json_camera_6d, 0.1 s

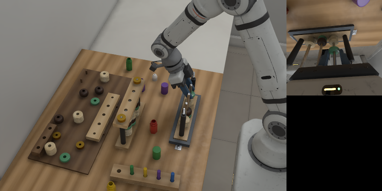R 176 -13 1362, 47 70 54, 27 -69 67, 35. Base. Camera 1082, -1 -69 -72
{"arm": {"position": [0.176, -0.013, 1.362], "rotation": [-0.840, 0.172, 0.515, 0.269, -0.692, 0.669], "gripper": 0.035}, "base": [0.000, 0.000, 0.000]}

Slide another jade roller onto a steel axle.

{"arm": {"position": [0.176, 0.003, 1.380], "rotation": [-0.841, 0.168, 0.514, 0.270, -0.693, 0.669], "gripper": 0.000}, "base": [0.000, 0.000, 0.000]}
